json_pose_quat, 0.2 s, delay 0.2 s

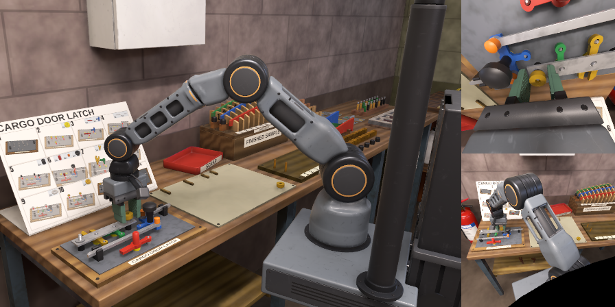R 558 176 54, -1 0 -100, 29 96 0, 33. Base. Camera -83 941 562, 40 -86 -33, -90 -43 3
{"arm": {"position": [0.558, 0.176, 0.054], "rotation": [0.008, -0.145, -0.989, 0.000], "gripper": 0.033}, "base": [0.000, 0.000, 0.000]}

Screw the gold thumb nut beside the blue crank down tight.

{"arm": {"rotation": [0.008, -0.147, -0.989, 0.000], "gripper": 0.000}}
